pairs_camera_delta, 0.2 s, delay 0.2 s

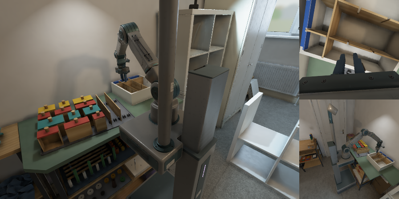R -217 -166 1281, 6 82 56, 90 19 -39, 20. Base. Camera 617, -2 -88 -48

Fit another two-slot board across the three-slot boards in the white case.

position x=-21 y=+40 z=-73 rotation rx=-3.2 ry=-21.9 rz=-11.3 | base forward=+0 left=+0 turn_left=+0.0
